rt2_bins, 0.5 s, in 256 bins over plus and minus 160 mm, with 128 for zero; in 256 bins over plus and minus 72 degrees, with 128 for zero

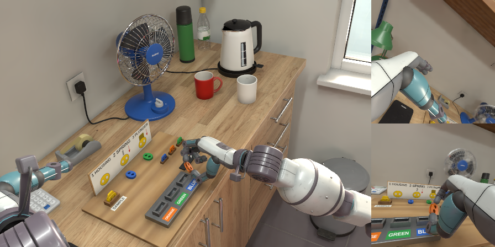R 729 -217 73, 67 13 -73, 67 -51 53, 16, tips 24 32 133, 26 83 135, 9 54 86. L 814 240 457, 31 -87 -37, -94 -34 1, 119, tips 21 13 152, 30 -130 154, 6 -130 154. Camera 357 549 873, 35 -72 -60, -92 -38 -8

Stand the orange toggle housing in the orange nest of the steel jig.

0 143 167 136 167 120 82 225 128 128 128 128 128 128 128 128 128 128 128 128 128 128 128 0 128 128 128 128 128 128 128 128 128
